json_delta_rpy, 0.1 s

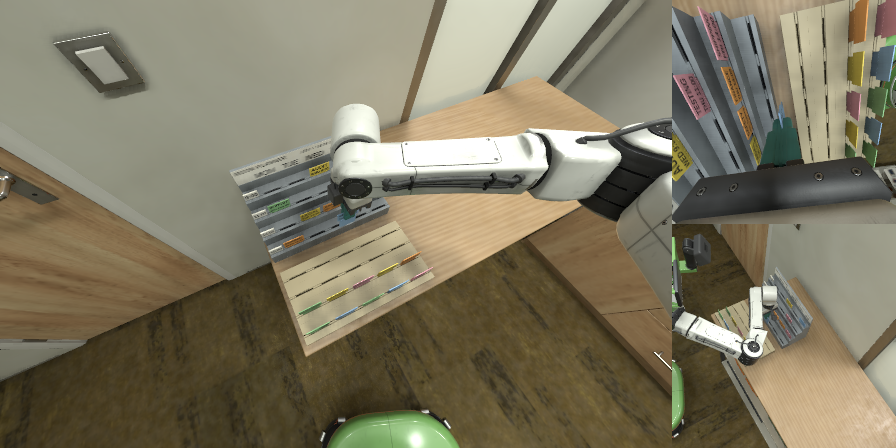R 784 139 128, -1 0 -100, -93 -37 0, 1. Base. Head -4 62. Camera 507 190 596, 47 -4 -88, -8 -100 0

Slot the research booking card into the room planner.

{"arm": {"position": {"x": 13.2, "y": -10.8, "z": -9.6}, "grip": 0.00}}
